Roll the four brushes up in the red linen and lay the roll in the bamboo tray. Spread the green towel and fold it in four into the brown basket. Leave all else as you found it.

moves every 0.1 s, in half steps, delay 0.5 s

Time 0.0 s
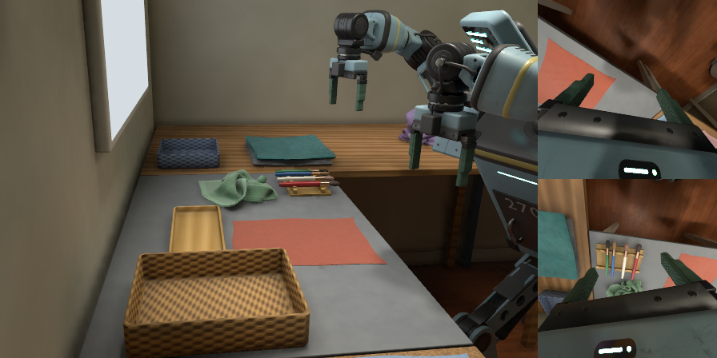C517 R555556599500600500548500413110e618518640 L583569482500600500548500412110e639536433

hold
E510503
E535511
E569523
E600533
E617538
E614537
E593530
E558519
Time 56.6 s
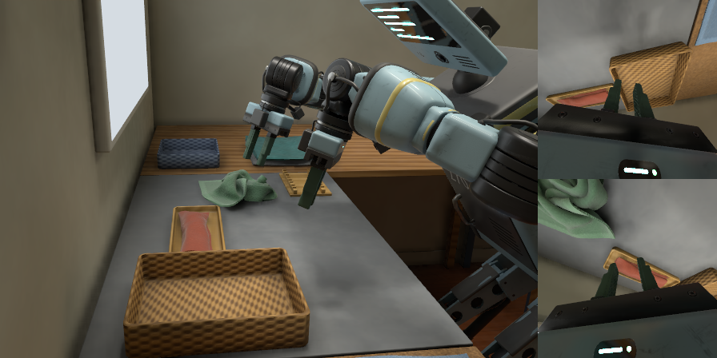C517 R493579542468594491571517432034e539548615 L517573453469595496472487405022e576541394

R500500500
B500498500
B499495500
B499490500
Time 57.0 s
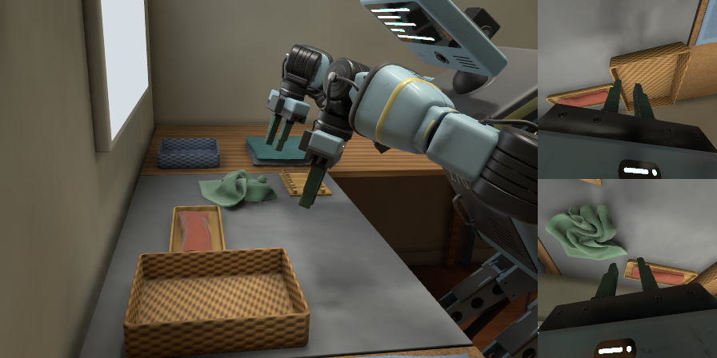C517 R504574552469595496552514416034e544545624 L517573453469595496472487405022e576541394

B500485500
B500480500
B500476500
B500473500
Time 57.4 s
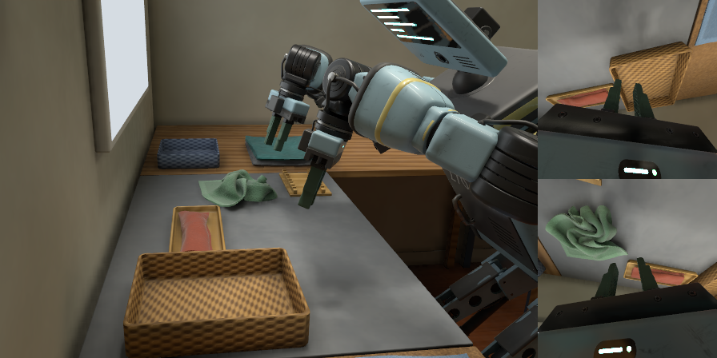C517 R503574552469595496552514416034e544545624 L517573453469595496472487405022e576541395

B499470500
B499467501
B499465501
B500464500
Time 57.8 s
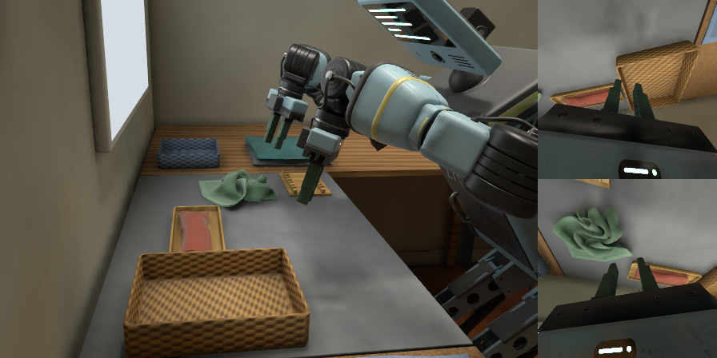C517 R503574558469595496552514416034e543545630 L516573459469595496472487405022e576541400

B500463500
B499463500
B499463500
B499464500
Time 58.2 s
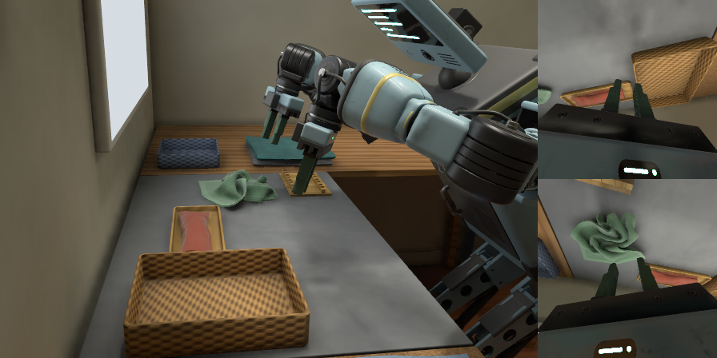C517 R501574571469595496552514416034e541545642 L515573472469595496472487405022e574541413

B500466500
B500469500
B500472500
B499475500
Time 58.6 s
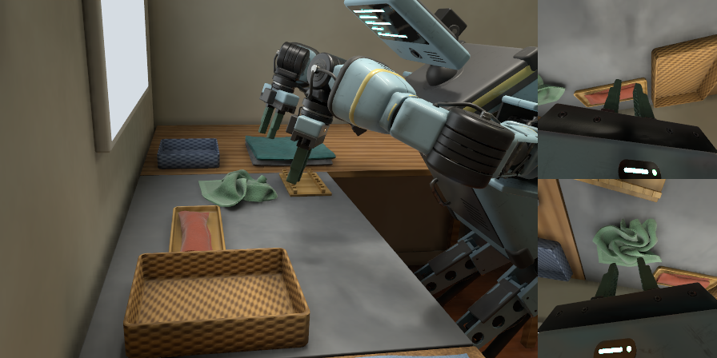C517 R499574587469595496552514416034e539545658 L512574488469595496473487405022e573541429

B499479500
B500483500
B500487500
B500492500
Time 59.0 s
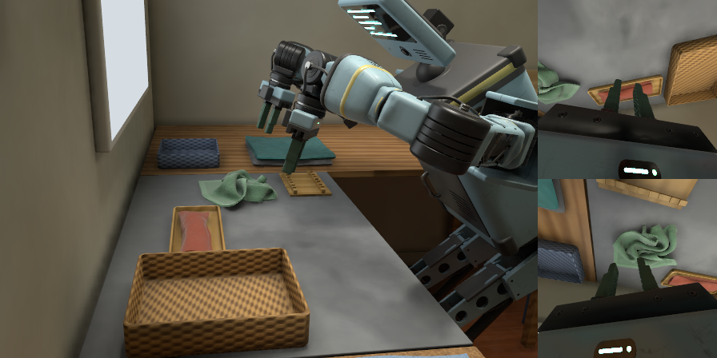C517 R497574601469595496552514416034e538545673 L511573503469595495473487405022e571541444

hold
hold
hold
hold
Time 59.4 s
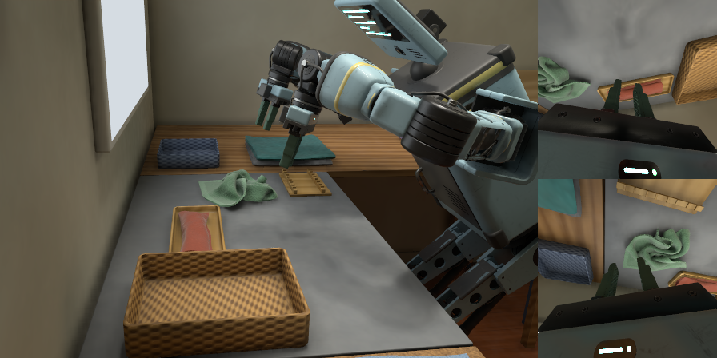C517 R497574611469595496552514416034e537545682 L510573512469595495473487405022e570541453

hold
hold
hold
R471520488499508494500 L476520529503484494512
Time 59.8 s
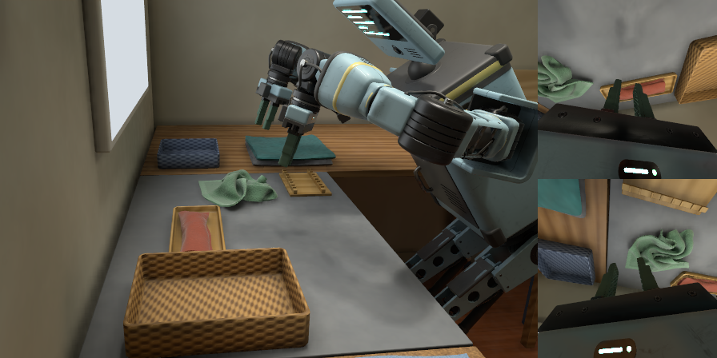C517 R496574613469595496552514416034e536545684 L510573514469595495473487405022e569541455

R441540476500516486500 L452540558508466489500
R425552470500518482500 L440550572508458485500
R429550470498518484500 L442548569508458487500
R433548471498518486500 L444546569508460487500e442514585
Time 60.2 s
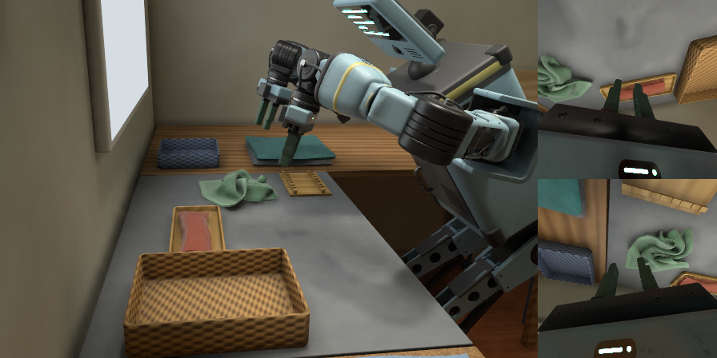C517 R496574613469595496552514416034e536545684 L510573514469595496473487405022e569541455

R431546470500518486500 L444546571508460487500e450512588
R429546470500518486500 L442548571508460489500
R431548470500518486500 L444548569510460489500
R441542474500516488500 L451540560508466489500
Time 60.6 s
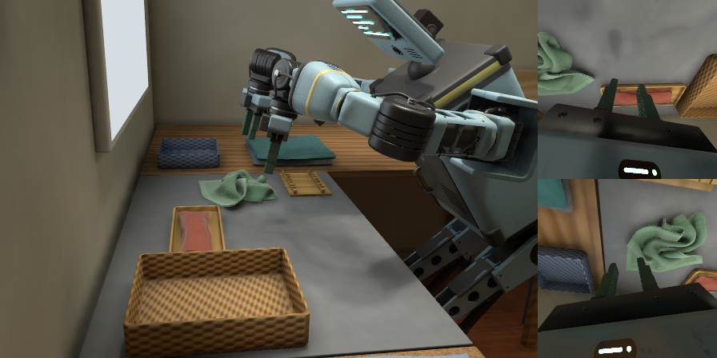C517 R484582608479598499544508411034e531547676 L500582526479598494495493400034e559543466

R451534477499514490500 L461532551507472491500
R456530480499512492500 L463530545507474495500
R466538483499510494500 L471538534505480497500
R477544489499506496500 L481544524503486496500
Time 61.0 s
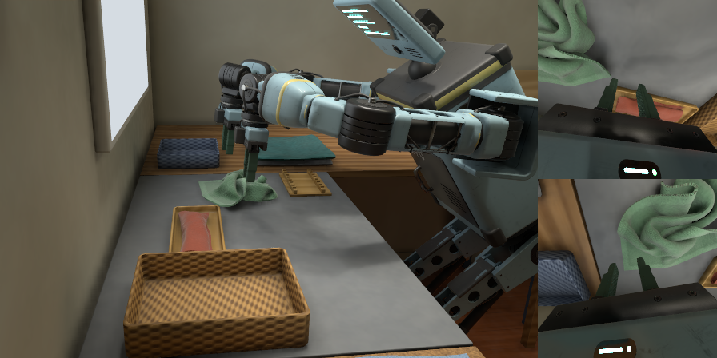C517 R469592601490600500532503405034e526551660 L488592541491599495525498403034e547546486

R486546496 L490544513
R494544499 L495542505
R500542500 L500542500
R500542498 L500540498
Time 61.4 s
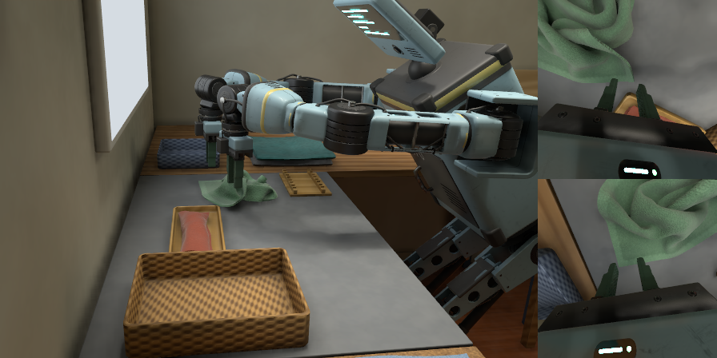C517 R459600597499600500523501403034e524553640 L479599552498600499545500411034e542551504

R500526500 L500526498
R500510500
hold
hold
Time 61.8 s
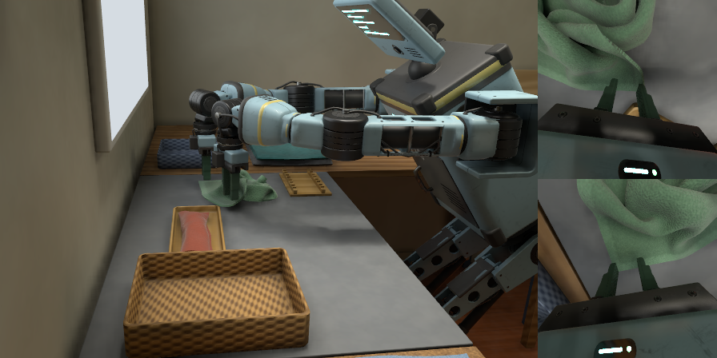C517 R456609596500600500521500402034e524557632 L477609554500600500549500413034e541556511

hold
L500502500
L500504500
L500506500
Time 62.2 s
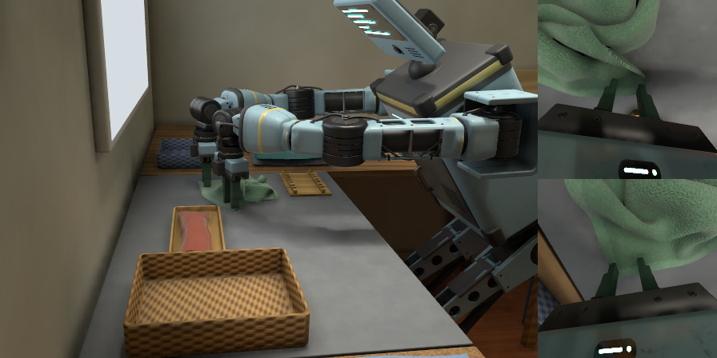C517 R456614596500600500521500402034e524560632 L477613554500600500549500413034e541559510

R500506500
L500506500
L498506502
R501506492 L495506507
R504506484500500498490 L492506513500500500490
R505506480500500498490 L490506517500500500490
R505506480500500500490 L489506519500500500490
R502506486500500500490 L492506513500500500490
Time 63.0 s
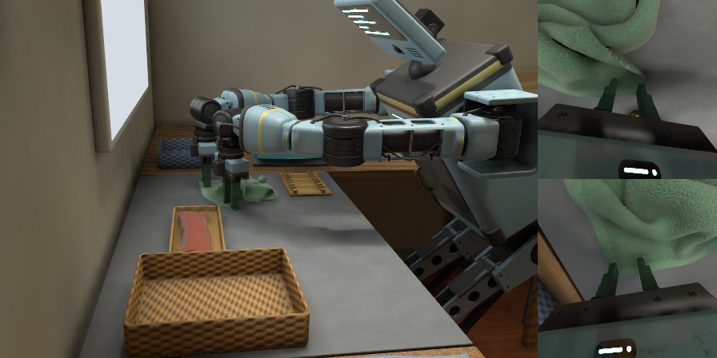C517 R456614596500600500521500402034e524560632 L477614554499600500549500413034e541559510

R501506494500500500490 L497506506500500500490
R500506498500500500493 L498508500500500500493
R500506500500500498495 L498508500500500500495
hold
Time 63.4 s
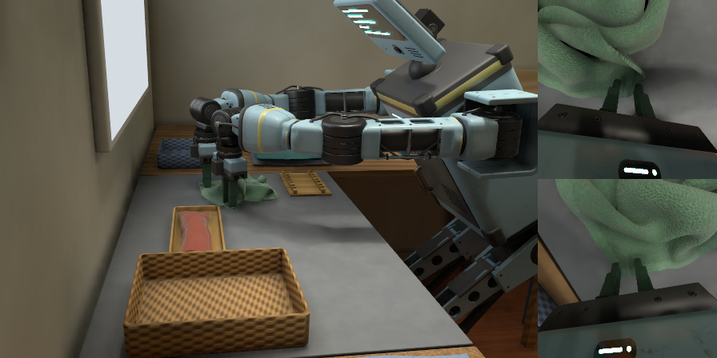C517 R457614593500600500521500402024e525560630 L476614556500600500549500413024e541559514

hold
R502470500500500500500 L500470498
R504434499498500502500 L501436496502502502490
R513418496491500505500 L507418491507506507500
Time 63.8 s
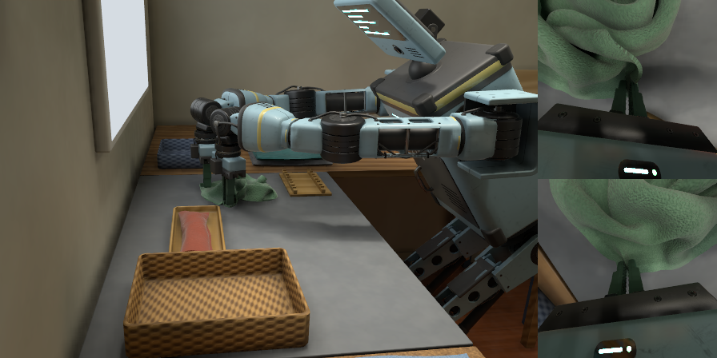C517 R457614591499600500521500402006e525560629 L475614558499600500548500412007e541559517

R525422493487500508500 L514424484511510512500
R533422492483500510500 L515424478512514516500
R540414489478498513500e502480587 L518416474516516518500e518468410
R544408490476498513500e507476580 L522408473517518521500e522466410
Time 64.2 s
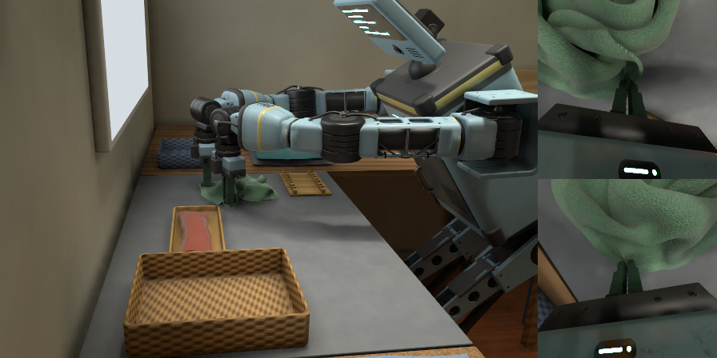C517 R457612591500600500521500402005e525559629 L475612558500600500548500412006e541558517

R546404490474500511500 L524406473520518519500e527470419
R544402488473500508500 L525406477520516517500e528480431
R542404490473502504500 L525404479520512515500e526478443
R540404489474504498500 L527404481521510511500
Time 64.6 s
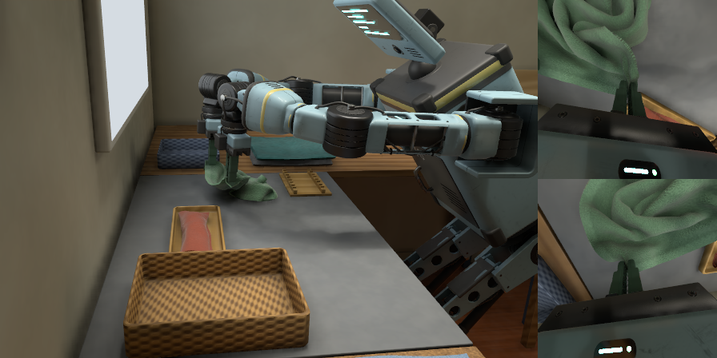C517 R463592590493599489521491403004e524553648 L478592554489599508540512409005e543550498

R540402489475504494500 L528402484523508509500
R540404491475504492500 L530404486525506506500
R539400493473506492500 L530402486525506506500
R539400493473506492500 L530400486523506507500e522476473
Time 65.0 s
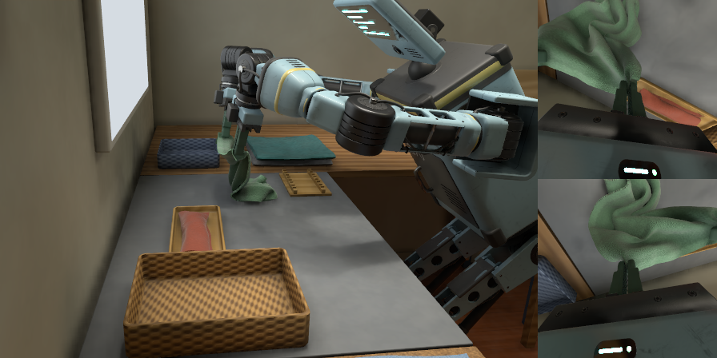C517 R472574588485595473523477405004e526549658 L483574549478595522528527408005e547545486

R540400491473506494500 L530400486523506507500e521474477
R540400491473506494500 L530400486525506506500e521476479
R539400493473504492500 L530400486525506506500
R531418494479504493500e508472503 L524418487520504505500
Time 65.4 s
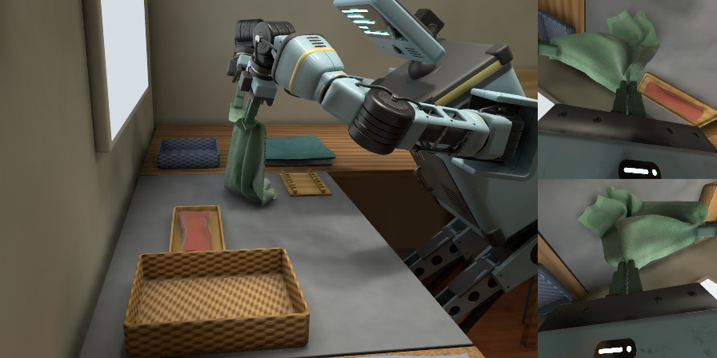C517 R481553586486589456519459411004e527545663 L489553545473588538520544412005e552541476

R515460496e506482503 L513460494510502501500
R502492498 L502490500504500501500
L498502502
R500502500498500500500
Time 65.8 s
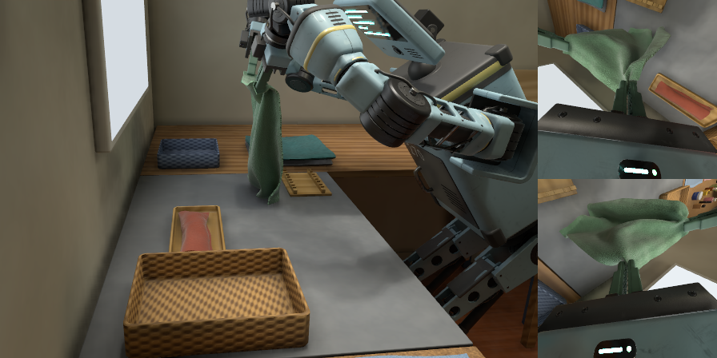C517 R489531584487579440513441420004e529539665 L496531542471579554514560421005e557536471

hold
hold
hold
hold
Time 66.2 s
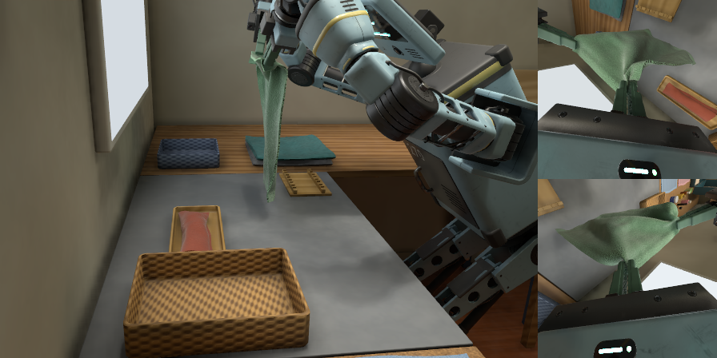C517 R494520583488573433510434426004e530535665 L499520540471573562511567426005e558533470

B500504500
B499509500
B499515500
R501498496 B499520500
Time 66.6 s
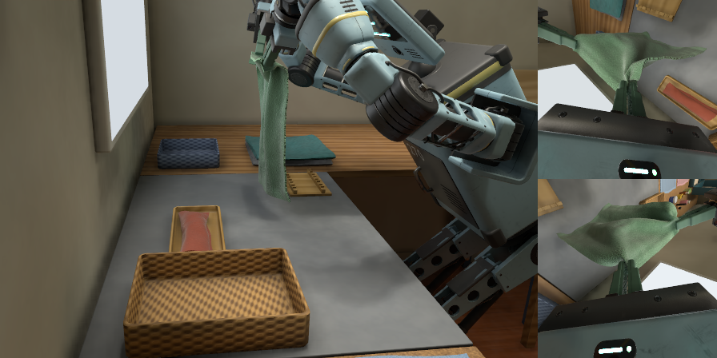C517 R494520583488573432510433426004e530536666 L499520540471573562511567426005e558533470

B498525500
B497529501
B497533501
B498535500
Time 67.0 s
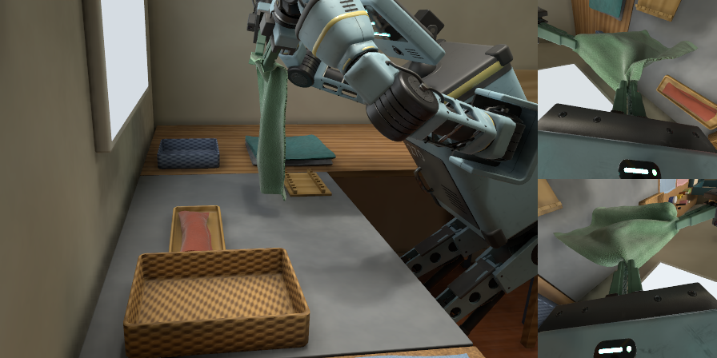C517 R494521582488572432510433427004e530536664 L499521539471573562511567426005e559533468

B498536500
B497535501
B497534501
B498533500
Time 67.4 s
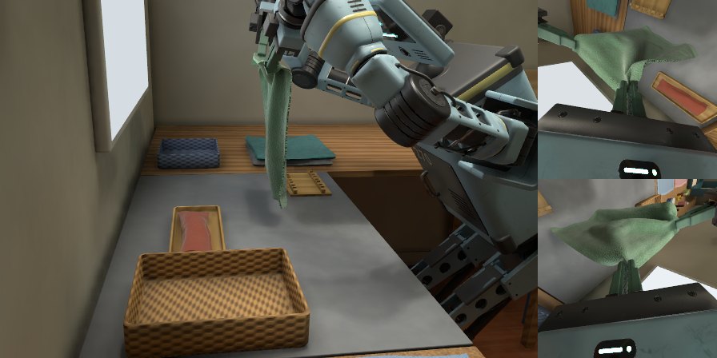C517 R496520572488573432510433427004e532536654 L502521529471573562511567426005e561533458

B498530500
B498526500
B498521500
B499516500
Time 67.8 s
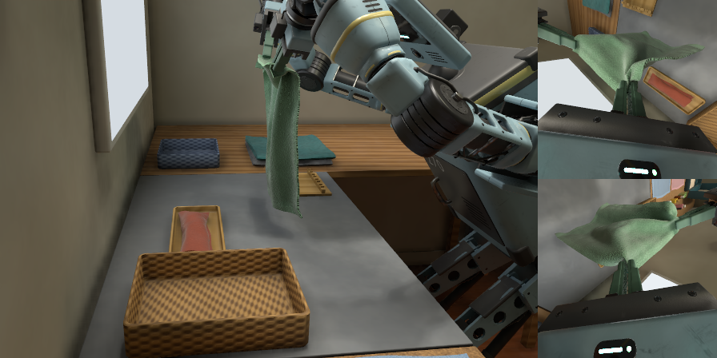C517 R499520556489573432510433426004e535536639 L505521513470573562511567426005e564533443

B499511501
hold
hold
hold
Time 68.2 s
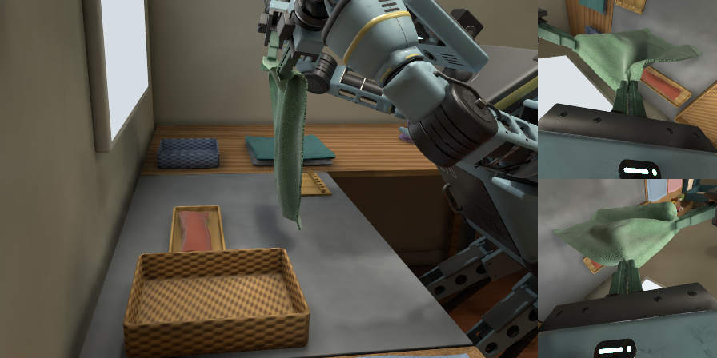C517 R502520543489573432510433426004e538536626 L508521500470573562511567427005e567533430

hold
hold
hold
hold
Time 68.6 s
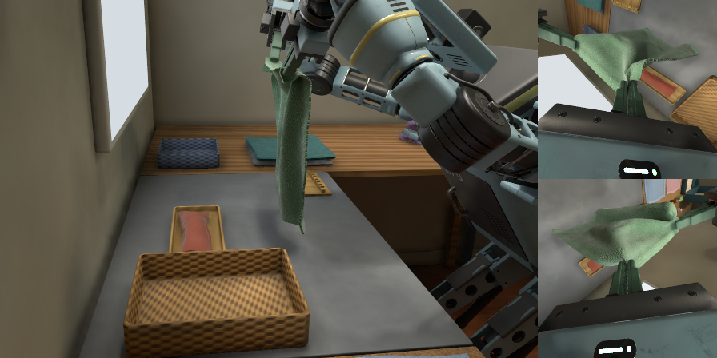C517 R503520538489573432510433426004e539536620 L509521494470573562511567427005e569533425

hold
hold
R544510506495496495500 L543510508508506497500
R589518515489492490500 L589518517515510494500
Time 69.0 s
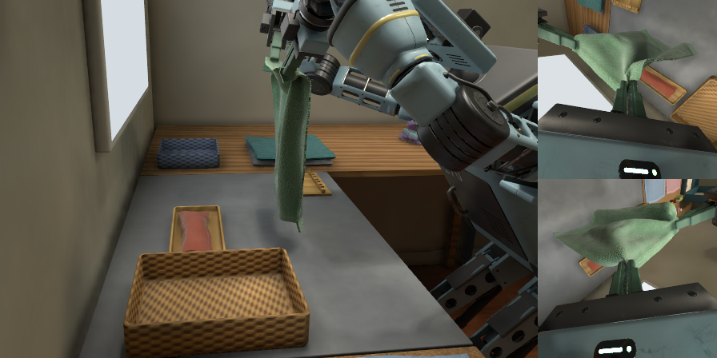C517 R503520538489573432510433426004e539536621 L509521495470573562511567426005e569533425

R608520519486488488500 L609518517517512492500
R608516519484486486500 L611514518520516491500e533538452
R609514517482484483500e517540549 L609512517522518489500
R609510516482482483500e520540547 L609508516522518489500
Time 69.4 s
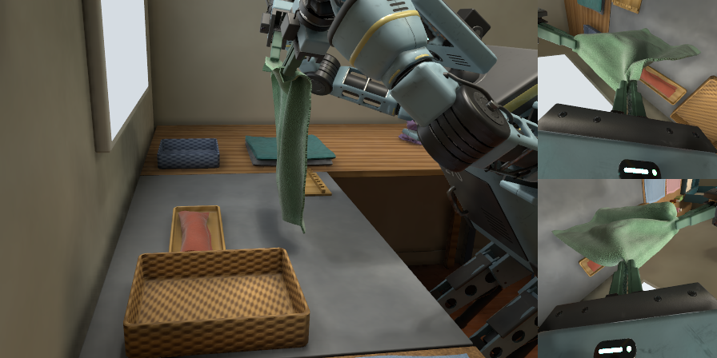C517 R503520538489573432510433426004e539536621 L509521495470573562511567426005e569533425

R611504516482480483500e520538543 L613504516522520489500
R613504516482478483500 L613506516524520489500
R609514518482480483500 L607514515522520489500
R595530516486482484500 L595528514518518490500
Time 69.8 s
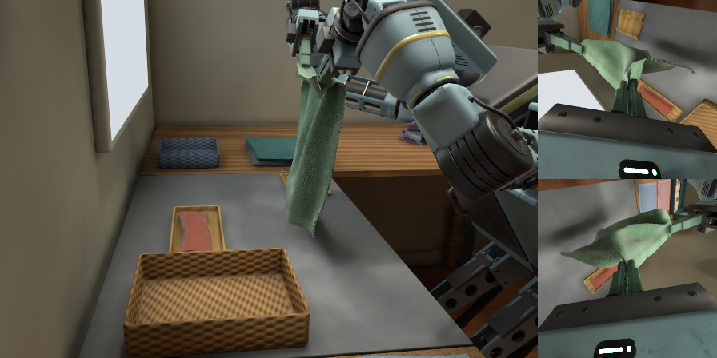C517 R524524542499566425510426434004e541545632 L530524499479566572509574434004e575542415

R563562511497490492500 L563562509505510493500
R528592504508496497500 L528592504493502495500
R494602497518502503500 L494602499484498500500
R469596494523504507500 L470596496478496501500
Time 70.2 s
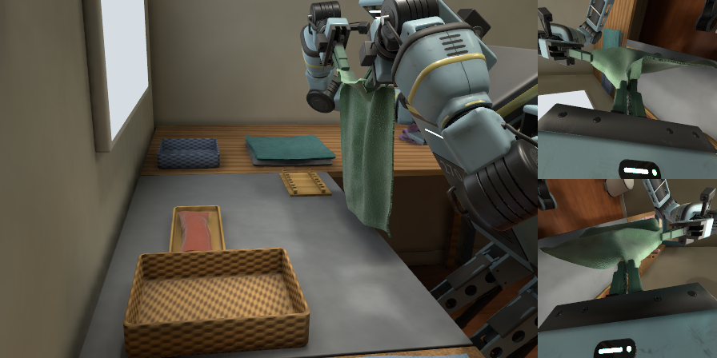C517 R547526545517555418509417445004e545553641 L553526502494555583506583445004e582550407

R441570492527506512500 L441570492469494502500e478494513
R419544488530508514500 L417544488465492505500
R405532486534510515500 L405532486463490507500
R403530486535510513500 L403530484463490505500
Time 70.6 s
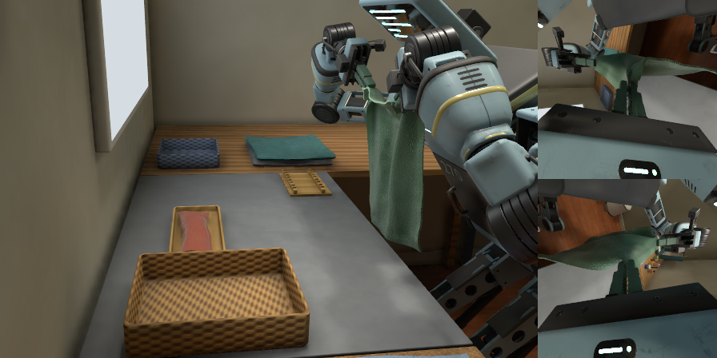C517 R561539547526552419507415448004e551563648 L567539504503552585507585448004e589559402

R403534486535508513500 L403534484463492505500
R403540486534506515500 L403540484463492503500
R405550486533506513500 L405548486463494503500
R409556487533504511500e477482448 L409556487465496501500e459482549
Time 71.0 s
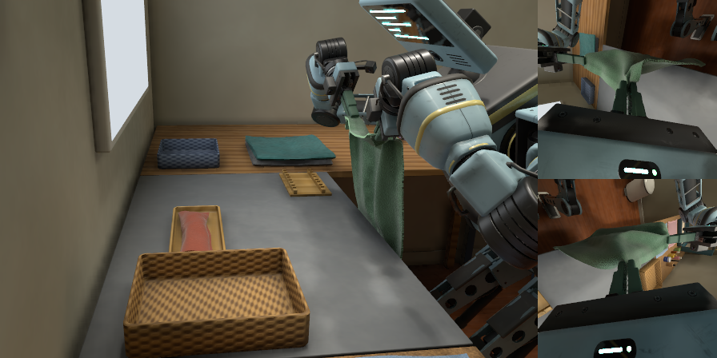C517 R550554545519568429511427433004e548564644 L556554503499568573508573432004e585559404

R415564488531502508500e481488449 L415564486468498499500
R419568488527502508500e483496449 L419570486470498500500
R423574489525502506500 L423574489472498498500
R425576489526500504500 L425576489474500496500
